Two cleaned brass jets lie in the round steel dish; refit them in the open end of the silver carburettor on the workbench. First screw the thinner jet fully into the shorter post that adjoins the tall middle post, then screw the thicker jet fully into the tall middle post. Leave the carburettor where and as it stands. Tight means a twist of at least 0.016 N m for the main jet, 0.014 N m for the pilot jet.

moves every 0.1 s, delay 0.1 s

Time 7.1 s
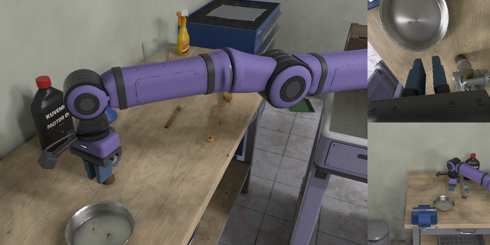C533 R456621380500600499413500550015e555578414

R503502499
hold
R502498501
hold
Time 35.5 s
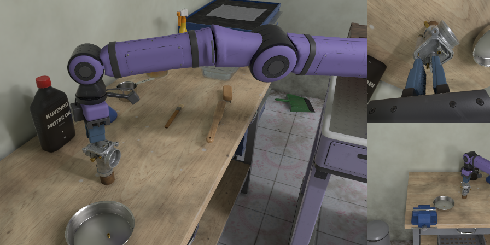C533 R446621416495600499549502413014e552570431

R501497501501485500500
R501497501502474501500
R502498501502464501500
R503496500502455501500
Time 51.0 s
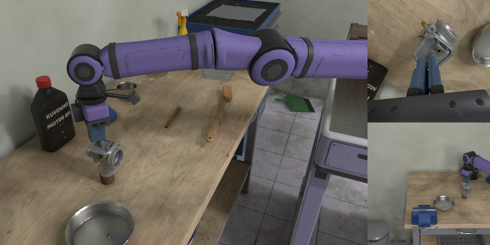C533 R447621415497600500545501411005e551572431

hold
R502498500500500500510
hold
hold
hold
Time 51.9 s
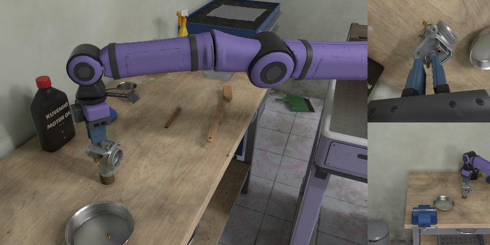C533 R447621415497600499558501418015e551572431

R502496501502461501500
R501499501502454501500
R502498500501449501500
R502498501501446500500
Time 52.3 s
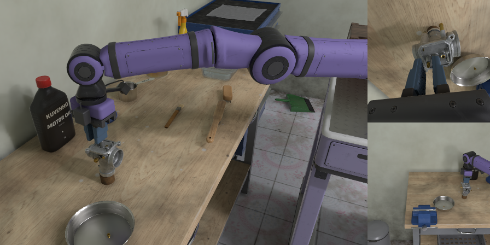C533 R447620415497600499598503481015e552570431

R502498501502447500500
R502500501502446501500
R502497500501447501500
R502497501502447501500
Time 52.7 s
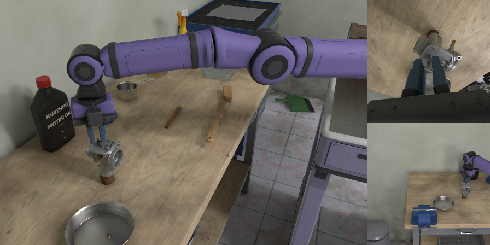C533 R447620415497600499587503549015e551572432

R502499501502446501500
R502497500502447501500
R502499501502447500500
R502499501502447500500
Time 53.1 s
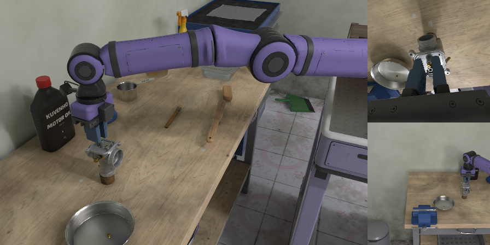C533 R447621415497600500515501599015e551572432

R502498501501447501500
R502498500501446501500
R502498501502446501500
R502499501502447501500
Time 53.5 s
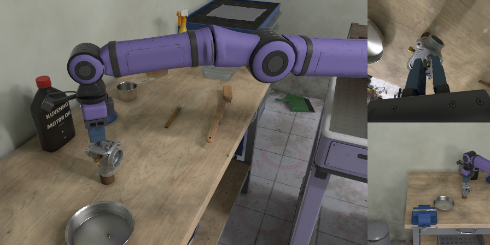C533 R447621415497600499447499585015e551571432

R502497501502447501500
R502499501502447501500
R502499501502447501500
R502498501502447500500
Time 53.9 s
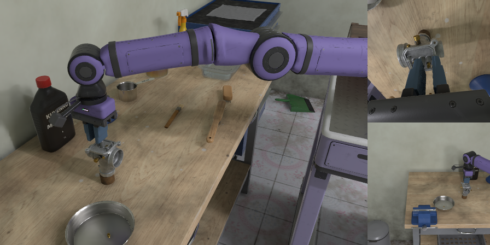C533 R447620415497600500401497511015e551570433

R502498500502447500500
R502499500501446501500
R502497501501446501500
R502498501502446501500
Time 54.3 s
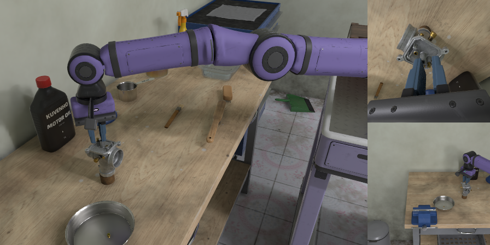C533 R447620415497600499417497444015e551571434

R501501500502449501500
R501497501501453501500
R502500501501462501500
R502498501501473501500
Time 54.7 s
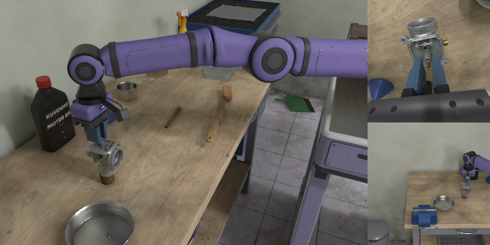C533 R447621415497600499477499403015e551571434

R502498500501483500500
hold
hold
hold
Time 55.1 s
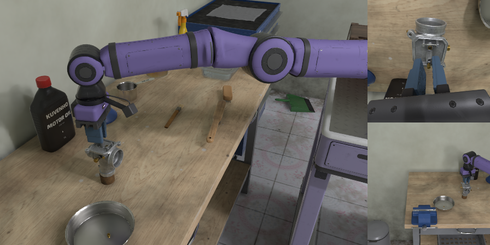C533 R447621415497600500487499401015e551573433

hold
R502498501
R502497501
hold
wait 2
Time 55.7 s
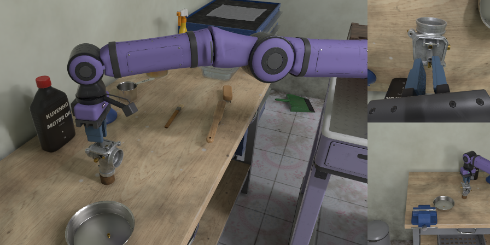C533 R447621415497600500486499401015e551573433

R502498501500500501492
hold
R502497501
R502498500499500500497
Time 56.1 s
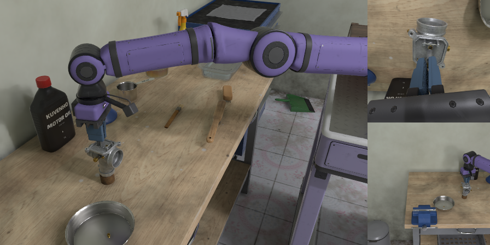C533 R447621415497600500487499401005e551569434

hold
R502498501500500500500
R502498501500500500508
hold
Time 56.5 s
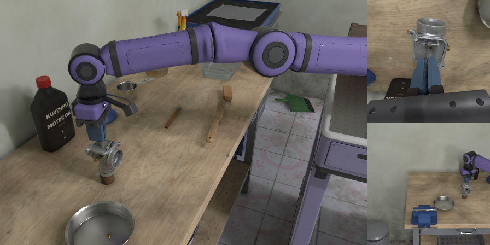C533 R447621415497600499487499401004e551570434

hold
hold
hold
R502498500500509500500
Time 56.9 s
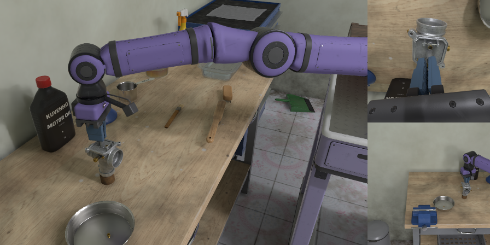C533 R447621415497600499487499401005e551570434

R502498500500521500500
R502499500499536500500
R502499500498548499500
R502499500498553499500
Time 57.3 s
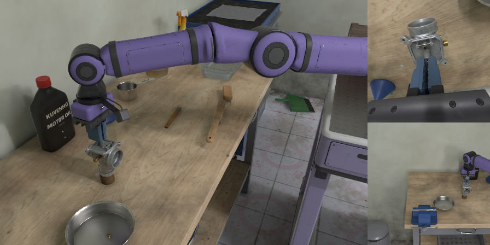C533 R447621415497600500441498420005e551571434

R502499500498554499500
R502499500498554500500
R502499500498554500500
R502499500498555499500
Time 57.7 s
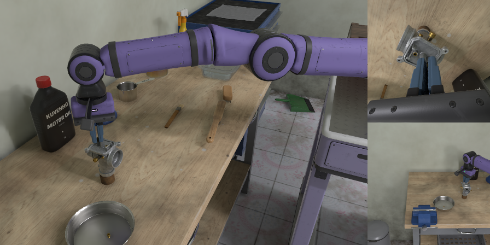C533 R447621415497600500401497489005e551570433

R502499500498554499500
R502499500498554500500
R502499500498555500500
R502499500498554499500
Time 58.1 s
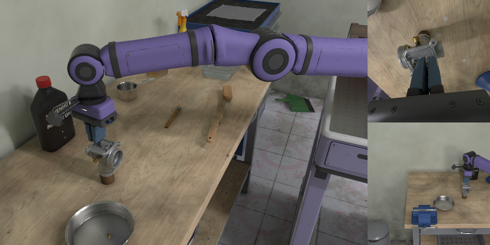C533 R446621415497600500431498573005e551571432

R502499500497555499500
R502499500498554500500
R502498500498555499500
R502499500498555499500
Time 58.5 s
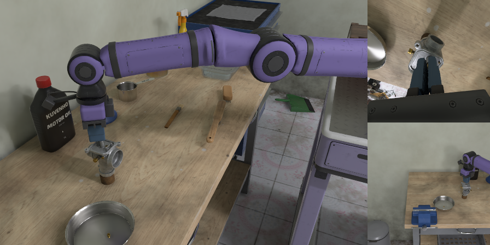C533 R446621415497600500507501600005e551573432

R502499501498554500500
R503498500498554500500
R502498500498554500500
R501499500498555499500
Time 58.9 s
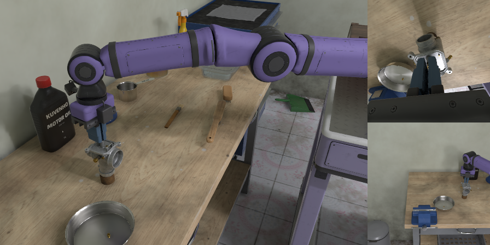C533 R447621415497600500571502571005e551570431

R502499500497554499500
R502499501498554500500
R502499500498554500500
R502499500498554499500
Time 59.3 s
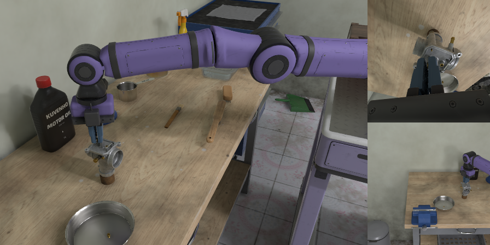C533 R447621415497600499599503487005e551571431

R502498501498555499500
R501498501498555500500
R502498500498553500500
R502498500498541500500
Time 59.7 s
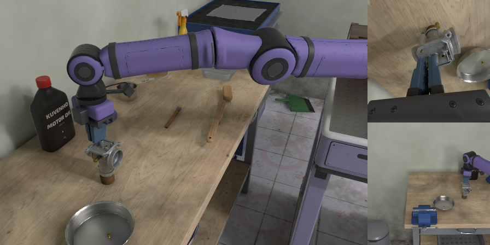C533 R447621415497600499566502425004e552570431

R502498500499528500500
R502498500500515500500
R502498500
hold
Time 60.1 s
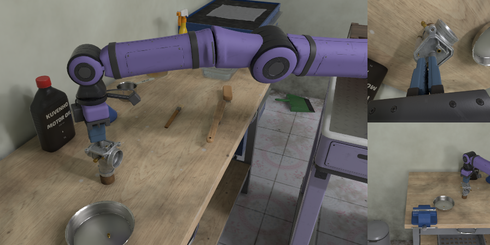C533 R447621415497600500544501410004e552570430

hold
R502498500499500500510
hold
hold
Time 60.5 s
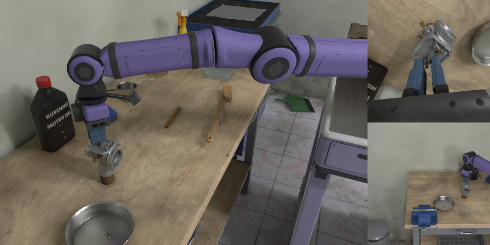C533 R447621415497600499544501410014e552570430

hold
R502498501500496500500
R502497501501490500500
R502497501501480500500
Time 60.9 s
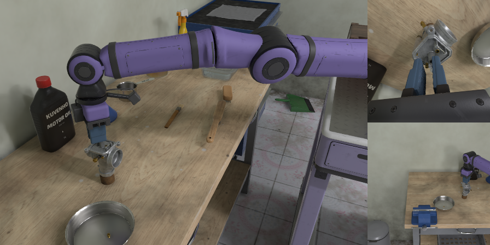C533 R447620415497600499551501414014e552571431

R502498500501469500500
R501498501501459501500
R502498501502452501500
R502498501502448501500
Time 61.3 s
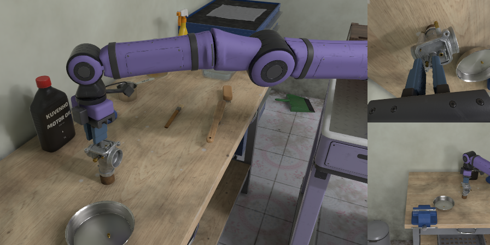C533 R447620415497600500593503465014e551572431

R502498501502446501500
R502498502501446501500
R502497501502446501500
R502499501502446500500
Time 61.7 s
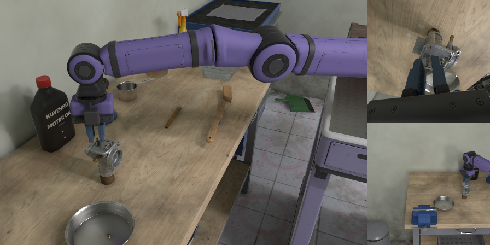C533 R447620415497600499594503535014e552570431

R502499500502447500500
R502499501502447501500
R502497500502446501500
R502497501501447501500
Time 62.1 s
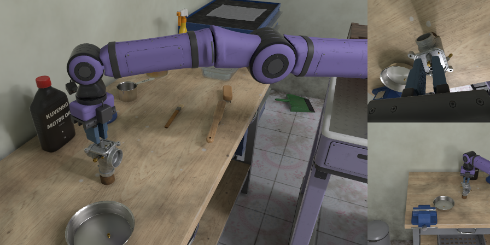C533 R447620415497600500540501592014e551571432

R502500501501447501500
R502497501502446501500
R502499500502446501500
R502499501502447501500
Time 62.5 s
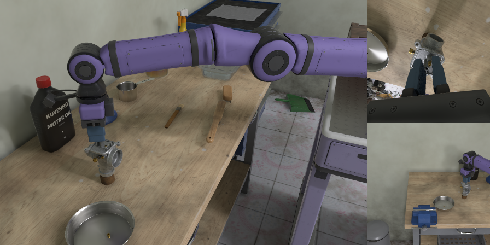C533 R447620415497600499461500592014e551570432

R502498501502447501500
R502498501502446501500
R502498501502447501500
R502498501502446501500
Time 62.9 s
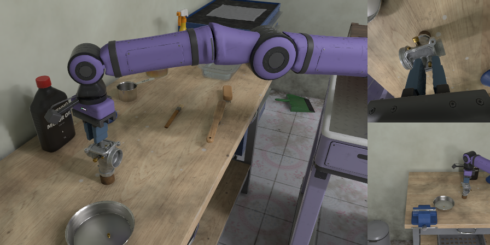C533 R447620415497600499407497536014e551569433

R502499501502447501500
R502498501502446501500
R501497501502447501500
R501498500502447501500
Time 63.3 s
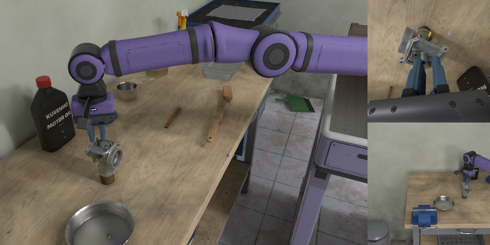C533 R447620415497600499409497459014e551570433

R502499500502446501500
R502499500502448500500
R502499501502455500500
R502501500501464501500
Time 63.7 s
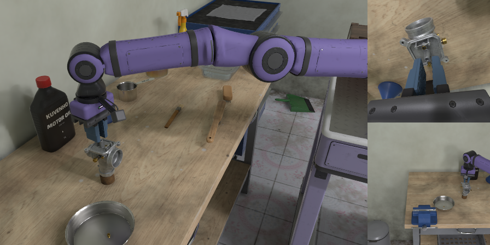C533 R447621415498600500462499407014e551573433

R502498501501475501500
R502498501500485500500
R502499500500494500500
hold
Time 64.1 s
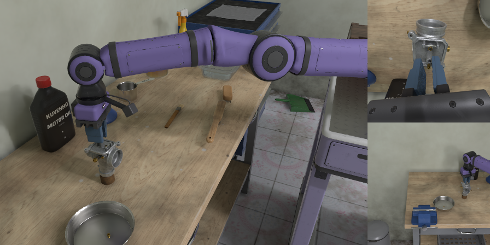C533 R447621415497600500487499401014e551571434

R502498500
hold
R502499501500500500492
hold
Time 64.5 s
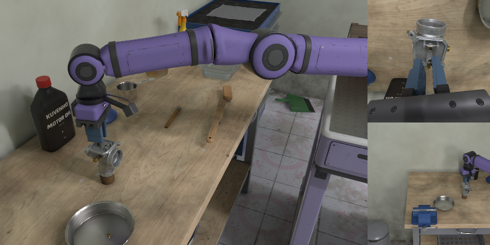C533 R447621415497600500487499401008e551571434

hold
R502498500500500500497
hold
hold
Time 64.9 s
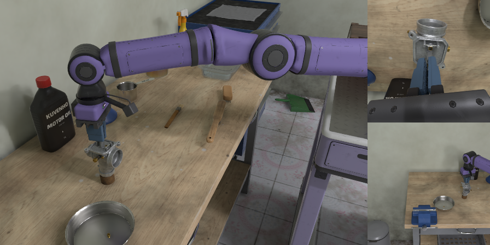C533 R447621415497600500487499401004e551571434

R501498501500500500508
hold
hold
hold
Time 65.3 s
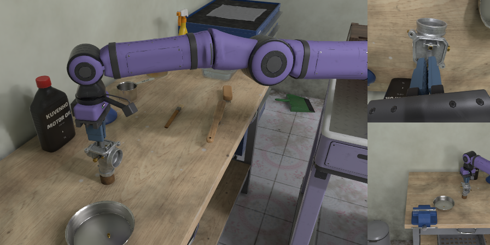C533 R446621415497600500487500401005e551574433

hold
hold
R502499500499510500500
R502499500499522500500
R502499500499536500500
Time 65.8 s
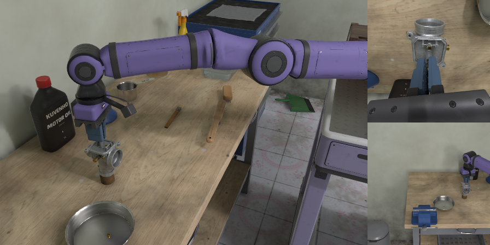C533 R446621415497600500465499406005e551574433

R502499500498547500500
R502499500498552500500
R502499500498555499500
R502499500498555499500
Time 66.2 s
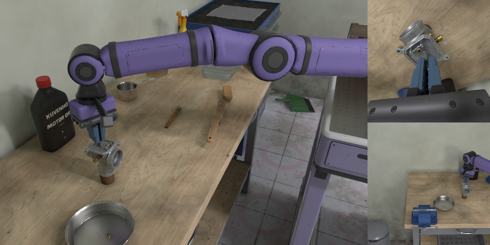C533 R446621415497600499414497450005e551573433

R501499500498555499500
R501499501498555500500e499506499
R502499500498555500500e500497500
R502499501498554500500e500497500
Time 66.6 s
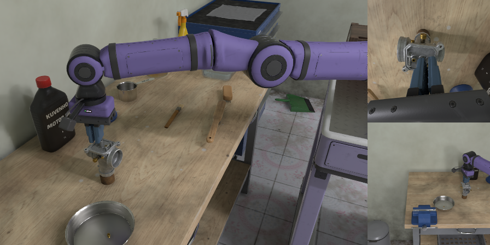C533 R446621415497600499404497529004e551574433

R502499501498555500500e500501500
R502499501497554499500e500501500
R502499501497555499500
R502499501498554499500
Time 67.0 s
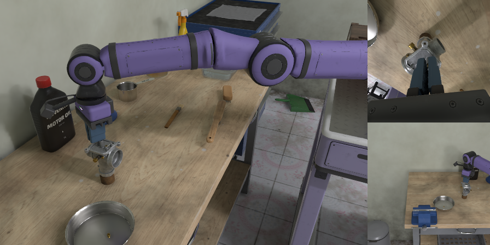C533 R446621415497600499457499590005e551574432

R502499501498554500500
R502499500498554500500
R502499500498554499500
R502499500497554499500
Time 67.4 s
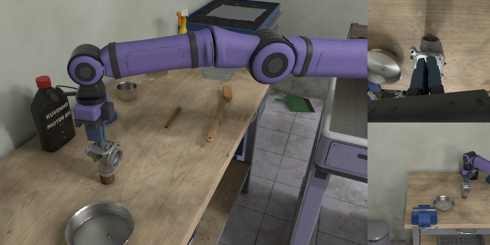C533 R446621415496600500535502593004e551574432

R502499501497555499500
R503499501498554499500
R502499500498554499500
R503499500498555499500
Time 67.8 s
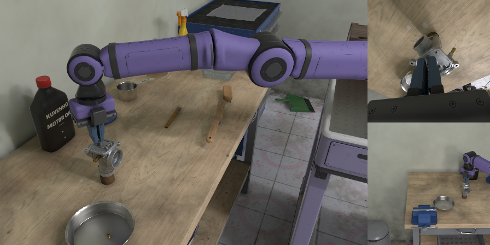C533 R446621415497600499593503537005e551574432

R503499500498555499500
R502499500498555499500
R502499500498554500500
R502499501498555500500
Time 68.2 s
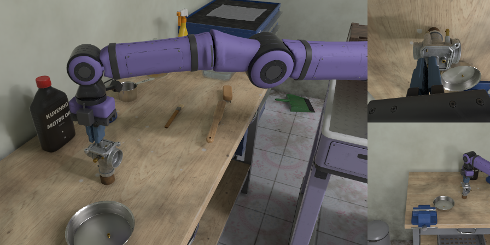C533 R446621415497600499591502458005e551572432

R503498499498553499500
R502498500499541499500
R502498500499528500500
R502498501499515500500
